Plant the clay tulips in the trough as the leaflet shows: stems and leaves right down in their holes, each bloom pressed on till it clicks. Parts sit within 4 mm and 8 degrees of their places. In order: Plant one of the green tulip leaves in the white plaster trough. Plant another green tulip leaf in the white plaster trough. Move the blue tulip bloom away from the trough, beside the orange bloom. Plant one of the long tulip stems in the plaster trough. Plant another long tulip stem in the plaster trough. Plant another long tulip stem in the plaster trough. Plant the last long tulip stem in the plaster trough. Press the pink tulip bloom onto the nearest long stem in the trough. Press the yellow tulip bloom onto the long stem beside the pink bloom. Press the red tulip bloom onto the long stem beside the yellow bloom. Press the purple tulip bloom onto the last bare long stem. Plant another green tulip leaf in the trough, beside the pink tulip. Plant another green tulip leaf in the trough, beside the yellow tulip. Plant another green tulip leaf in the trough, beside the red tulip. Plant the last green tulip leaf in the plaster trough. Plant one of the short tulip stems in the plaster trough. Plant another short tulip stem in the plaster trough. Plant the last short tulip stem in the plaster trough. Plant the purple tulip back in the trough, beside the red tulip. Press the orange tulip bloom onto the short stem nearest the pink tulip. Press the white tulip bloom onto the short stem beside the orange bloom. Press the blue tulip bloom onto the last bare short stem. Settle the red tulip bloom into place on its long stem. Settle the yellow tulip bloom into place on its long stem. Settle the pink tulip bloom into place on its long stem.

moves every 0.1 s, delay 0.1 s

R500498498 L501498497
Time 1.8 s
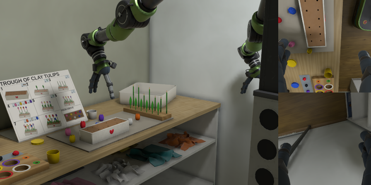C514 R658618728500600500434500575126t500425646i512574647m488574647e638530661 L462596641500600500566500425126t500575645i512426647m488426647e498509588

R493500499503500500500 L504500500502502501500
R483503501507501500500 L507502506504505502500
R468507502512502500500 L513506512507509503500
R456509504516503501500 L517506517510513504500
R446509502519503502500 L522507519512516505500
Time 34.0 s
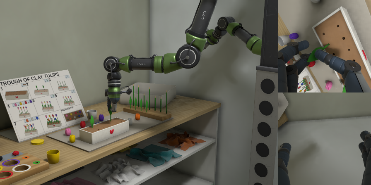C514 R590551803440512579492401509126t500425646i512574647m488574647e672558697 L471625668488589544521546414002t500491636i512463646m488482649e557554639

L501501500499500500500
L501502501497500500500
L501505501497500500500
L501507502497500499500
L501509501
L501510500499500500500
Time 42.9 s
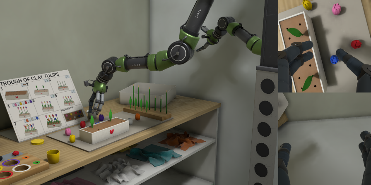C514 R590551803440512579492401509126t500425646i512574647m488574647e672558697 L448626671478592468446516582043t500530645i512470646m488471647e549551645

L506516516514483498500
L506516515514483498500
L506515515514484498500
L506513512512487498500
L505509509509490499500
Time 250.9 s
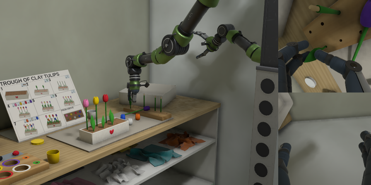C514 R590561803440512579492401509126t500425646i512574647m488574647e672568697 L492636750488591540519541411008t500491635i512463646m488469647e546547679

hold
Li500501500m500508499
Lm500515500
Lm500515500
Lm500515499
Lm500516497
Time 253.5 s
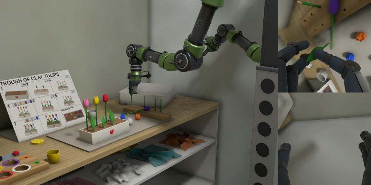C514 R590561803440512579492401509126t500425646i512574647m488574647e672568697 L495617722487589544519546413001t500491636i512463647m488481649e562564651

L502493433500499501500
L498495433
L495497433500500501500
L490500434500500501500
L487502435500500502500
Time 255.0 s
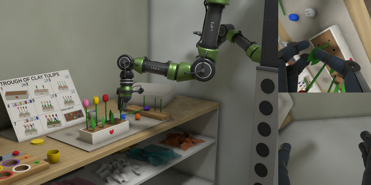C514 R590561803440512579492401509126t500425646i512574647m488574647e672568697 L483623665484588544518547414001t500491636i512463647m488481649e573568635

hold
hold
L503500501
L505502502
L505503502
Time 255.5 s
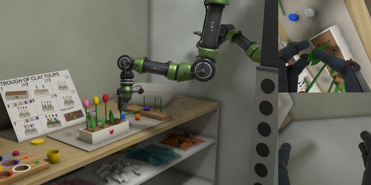C514 R590561803440512579492401509126t500425646i512574647m488574647e672568697 L483623665484588544518547414001t500491636i512463647m488481649e573568635

L503503501
L501504500
L501505500
hold
L501502500
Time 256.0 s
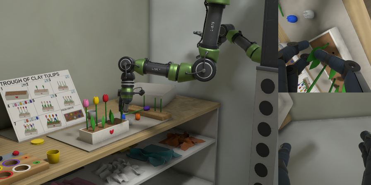C514 R590561803440512579492401509126t500425646i512574647m488574647e672568697 L484625666484588544518547414001t500491636i512463647m488481649e574568635

hold
hold
hold
L500500500498500499500
L499502502496500497500
L498504503495500497500
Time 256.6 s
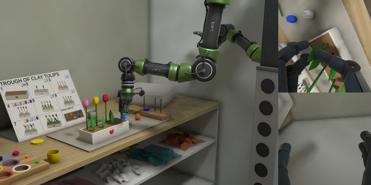C514 R590561803440512579492401509126t500425646i512574647m488574647e672568697 L484626666484589543518546413001t500491636i512463647m488481649e572568635

L499507502496500497500
L500509501497500498500
L501510500
L501509500
L501508500
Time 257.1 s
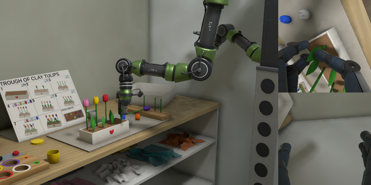C514 R590561803440512579492401509126t500425646i512574647m488574647e672568697 L483629667487591539520541411001t500491636i512463647m488481649e570567636

L501506500
hold
hold
hold
Lt500505503i500499500m500493500
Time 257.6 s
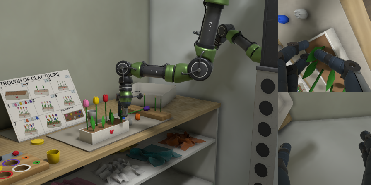C514 R590561803440512579492401509126t500425646i512574647m488574647e672568697 L483631666487591539520541411001t500490636i512463647m488481649e569567636

Lt500509506m500485500
Lt500513508
Lt500509505m500485499
Lt500502500m500496498
Lt500497498m500501498
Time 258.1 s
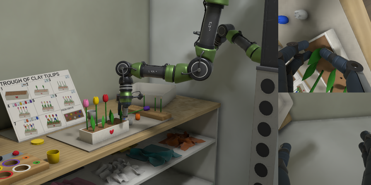C514 R590561803440512579492401509126t500425646i512574647m488574647e672568697 L483631667488591539520541411020t500502643i512463646m488466649e570567636

hold
Lm500503499
Lt500500499
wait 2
L501489499503500503500
L502478499506500506500
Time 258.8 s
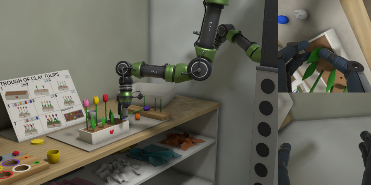C514 R590561803440512579492401509126t500425646i512574647m488574647e672568697 L483631667487591539520541411016t500499640i512463646m488469647e570567636

L506471500508499507500
L511470502510498505500
L519477504511495499500
L526485507513492492500
L531491510513490487500
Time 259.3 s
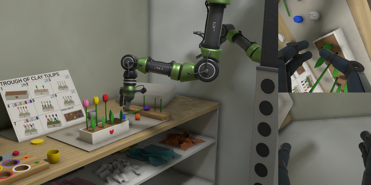C514 R590561803440512579492401509126t500425646i512574647m488574647e672568697 L487620668481585550521553418016t500499640i512463646m488469647e579568633

L534493513514490485500
L535495517514490485500
L535497520514490485500
L530499520514490485500
L523501519514490485500
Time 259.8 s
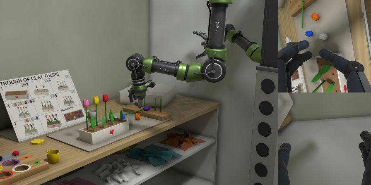C514 R590561803440512579492401509126t500425646i512574647m488574647e672568697 L502618675489576564545561435016t500499640i512463646m488469647e585568632

L519503521514490485500
L518504524514490485500
L519505527514490485500
L520505528514490485500
L521506529513490485500
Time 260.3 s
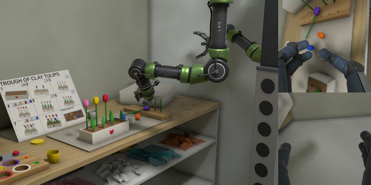C514 R590561803440512579492401509126t500425646i512574647m488574647e672568697 L510619685494565576566560454016t500499640i512463646m488469647e586568632

L521506529513489485500
L521506529514489486500
L521506529514489486500
L521506529514490486500
L521505529514490485500
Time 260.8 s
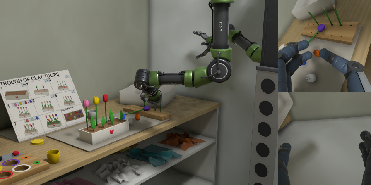C514 R590561803440512579492401509126t500425646i512574647m488574647e672568697 L519622700493548587585549480016t500499640i512463647m488469647e590568630

L521505529514490485500
L521506529514490485500
L521506529514489486500
L521506529514489486500
L521505529514489486500
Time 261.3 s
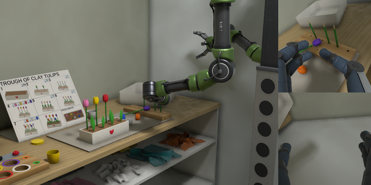C514 R590561803440512579492401509126t500425646i512574647m488574647e672568697 L528624713487531594595530503016t500499640i512463647m488469647e592568628

L521505529514490486500
L521506529513490486500
L520506527513491487500
L516504522511492489500
L512503516508494492500
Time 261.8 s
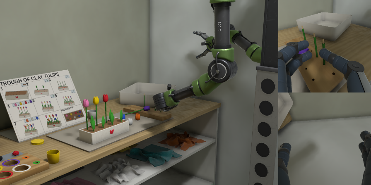C514 R590561803440512579492401509126t500425646i512574647m488574647e672568697 L537626726478516596597507521016t500499640i512463647m488469647e590568627

L507501509
L504501504502499498500
hold
hold
L501499499
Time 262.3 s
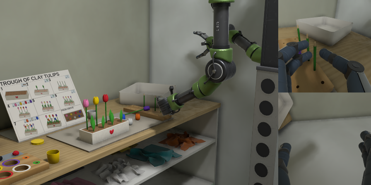C514 R590561803440512579492401509126t500425646i512574647m488574647e672568697 L539627729475513596597500525016t500499640i512463647m488469647e589568627

hold
Lt500485488i500493500m500487500
Lt500479483
hold
hold
hold
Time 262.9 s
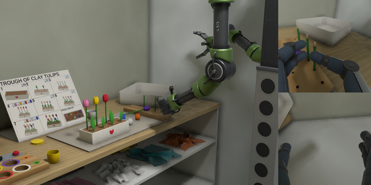C514 R590561803440512579492401509126t500425646i512574647m488574647e672568697 L539627729475513596597500525006t500480625i512456647m488457647e589568627

hold
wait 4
L502501509
L504503519
L505504524
L504504523
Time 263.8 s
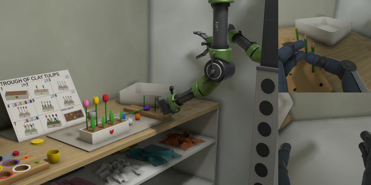C514 R590561803440512579492401509126t500425646i512574647m488574647e672568697 L539628733475512596597500525005t500478623i512456646m488456647e586568629

L502503514499500500500
L499501507
hold
L500499499
hold
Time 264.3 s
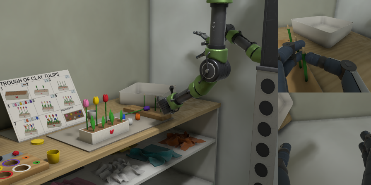C514 R590561803440512579492401509126t500425646i512574647m488574647e672568697 L540629738475513596597500525005t500478623i512456646m488456647e584568631

hold
hold
Li500507500m500508500
Li500505501m500505501
Li500505501m500505501
Li500504501m500505501
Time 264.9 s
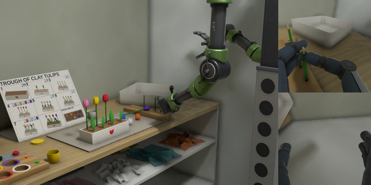C514 R590561803440512579492401509126t500425646i512574647m488574647e672568697 L540629738475513596597500525000t500478623i512460647m488461647e584568631

Li500505501m500506501
Li500506500m500506500
Li500506500m500506500
Li500506500m500506500
Li500506500m500506500
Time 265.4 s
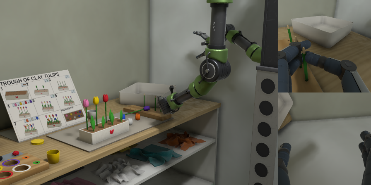C514 R590561803440512579492401509126t500425646i512574647m488574647e672568697 L540629738475513596597500525000t500478623i512468648m488469648e584568631

Li500505500m500506500
Lt500500499i500505500m500506500
Li500505500
Lt500500498i500505500
Lt500500498i500506500
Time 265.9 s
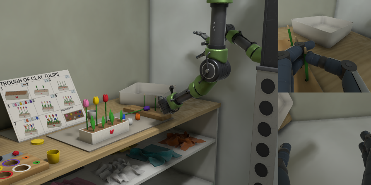C514 R590561803440512579492401509126t500425646i512574647m488574647e672568697 L540629738475513596597500525000t500479623i512475648m488473648e584568631

L501498499i500506500m500504499
L501495499501500500500t500499498i500506499
L501489499
L500481499
L499472498500499500500
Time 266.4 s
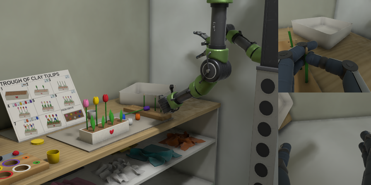C514 R590561803440512579492401509126t500425646i512574647m488574647e672568697 L540626738475513596597500525000t500479622i512479648m488474648e585568630

L498463496500497500500t500499502
L492464485501495500500t500497501
L480473470501493500500t500496500
L470484457501492500500t500496500
L465491451501491499500
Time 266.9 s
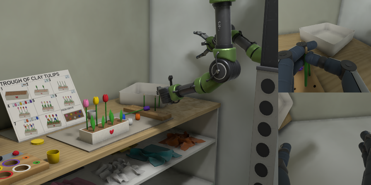C514 R590561803440512579492401509126t500425646i512574647m488574647e672568697 L535614732469513594595500531000t500478623i512477648m488473648e592567623

L464494448502491499500
L463494448502491499500
L463494448501492500500
L463494448501492500500
L462494447501491500500
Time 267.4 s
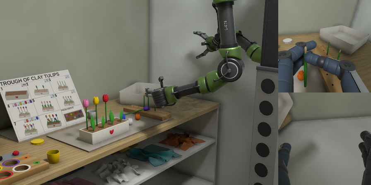C514 R590561803440512579492401509126t500425646i512574647m488574647e672568697 L517610707457512590590498543000t500477624i512476648m488472648e599567627

L462495447501491499500
L462495447501491499500
L463495448501492500500
L463494448500492500500
L463495447500492500500
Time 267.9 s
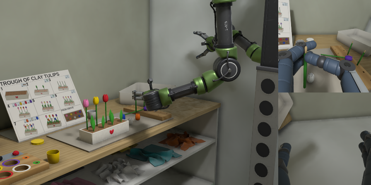C514 R590561803440512579492401509126t500425646i512574647m488574647e672568697 L501608685447511584584497554000t500477624i512476648m488472648e594568633

L462494447501491499500
L462494447501491499500
L462494448501491499500
L462494447500492500500
L463494448500492500500
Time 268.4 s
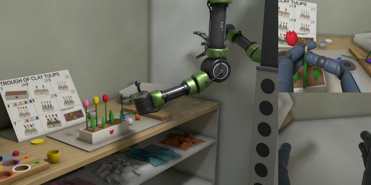C514 R590561803440512579492401509126t500425646i512574647m488574647e672568697 L484606662437511577577495564000t500477624i512476648m488472648e581568632

L463494447500492499500
L461497456501491499500
L456502471501491499500
L458510490501491500500
L465517505500493500500
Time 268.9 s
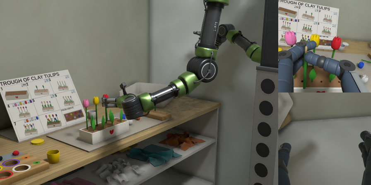C514 R590561803440512579492401509126t500425646i512574647m488574647e672568697 L467606646429511569569494572000t500477624i512476648m488472648e569567626

L477522511500495500500
L488523510
L496519506
L500511502
hold
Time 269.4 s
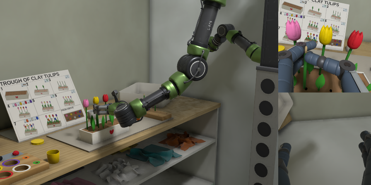C514 R590561803440512579492401509126t500425646i512574647m488574647e672568697 L459615649425510565565493576000t500477624i512476648m488472648e558565624

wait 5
L502499500
hold
hold
L501500503
L501501505
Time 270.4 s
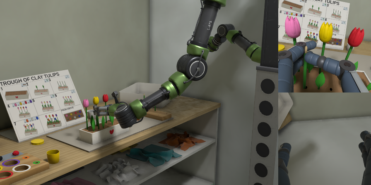C514 R590561803440512579492401509126t500425646i512574647m488574647e672568697 L459615649425511565565493576000t500477624i512476648m488472648e558565624

L501502504
L501503502
L501504500
L501505500
hold
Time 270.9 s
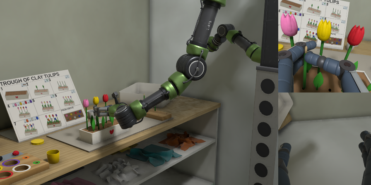C514 R590561803440512579492401509126t500425646i512574647m488574647e672568697 L459617650425510565565493576000t500477624i512476648m488472648e557564624

hold
hold
hold
L503501498502500501500
L504502496504500503500
L504503495505500504500
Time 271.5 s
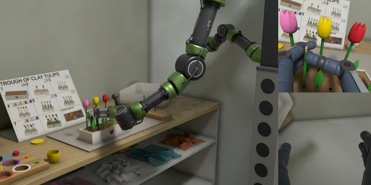C514 R590561803440512579492401509126t500425646i512574647m488574647e672568697 L459618650425510565565493576000t500477624i512476648m488472648e556564623

L504503495505500504500
L503504497
L502504499502500501500
L502505500
L501504500
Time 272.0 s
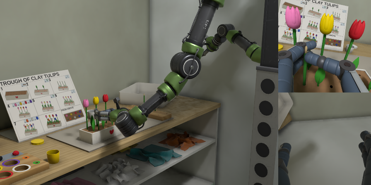C514 R590561803440512579492401509126t500425646i512574647m488574647e672568697 L460620649425503566565491575000t500477624i512476648m488472648e550562620

L501502500
hold
hold
hold
Lt500504504i500493501m500497500
Lt500506506i500492501m500496500
